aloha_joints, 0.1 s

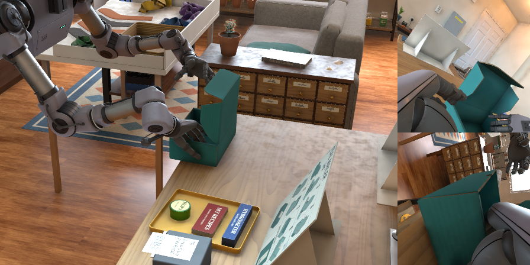R joints 25 -5 91 37 -84 -105, 616 -114 876, 63 10 -77, -15 99 0, 12, tips 15 30 125, 21 57 126, 5 58 126, -12 58 122, -37 88 109. L joints 2 37 111 100 -48 18, 496 210 986, -2 -97 -26, -99 5 -12, 96, tips 15 12 123, 25 -101 126, 5 -107 125, -16 -106 122, -39 -100 104. Torso joints 440. Base. Camera 1059 -1665 1781, -24 85 -46, 96 29 2
[0.027, 0.646, 1.935, 1.748, -0.840, 0.321, 1.00, 0.015, 0.012, 0.123, 0.025, -0.101, 0.126, 0.005, -0.107, 0.125, -0.016, -0.106, 0.122, -0.039, -0.100, 0.104, 0.434, -0.094, 1.595, 0.648, -1.474, -1.824, 0.13, 0.015, 0.030, 0.125, 0.021, 0.057, 0.126, 0.005, 0.058, 0.126, -0.012, 0.058, 0.122, -0.037, 0.088, 0.109, 0.440, 0.000, 0.000, 0.000]

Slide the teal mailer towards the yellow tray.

[0.027, 0.645, 1.935, 1.747, -0.841, 0.321, 1.00, 0.016, 0.013, 0.123, 0.026, -0.105, 0.125, 0.005, -0.106, 0.126, -0.016, -0.106, 0.122, -0.040, -0.102, 0.103, 0.426, -0.084, 1.601, 0.669, -1.461, -1.844, 0.00, 0.015, 0.035, 0.125, 0.020, 0.052, 0.126, 0.005, 0.052, 0.126, -0.011, 0.052, 0.122, -0.037, 0.088, 0.109, 0.440, 0.000, 0.000, 0.000]
